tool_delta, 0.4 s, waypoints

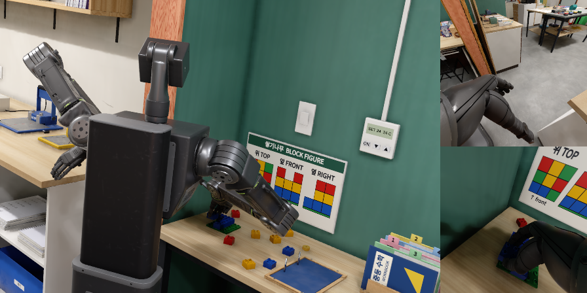R 67 738 1849, -29 93 22, 60 -1 80, 26, tips 13 20 104, 20 58 105, 5 58 105, -9 36 47, -18 35 42. L -463 594 1745, -26 82 52, 71 -21 67, 81, tips 13 10 103, 18 -89 104, 3 -89 105, -11 -90 102, -24 -88 86. Base. Camera 790, 3 25 97, 99 -12 0

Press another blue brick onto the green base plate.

R490499516500500501485t503528490i498485496m500487495r500500500l500500500 L500500500 B500500500
